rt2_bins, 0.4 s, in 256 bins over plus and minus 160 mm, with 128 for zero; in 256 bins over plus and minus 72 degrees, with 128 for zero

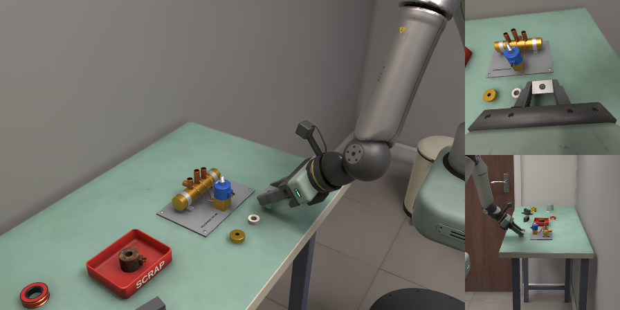R 374 401 34, 78 0 -63, 0 -100 0, 39. Camera 38 1046 560, 47 -71 -52, -83 -55 0

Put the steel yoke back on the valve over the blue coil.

0 141 149 168 128 128 128 176
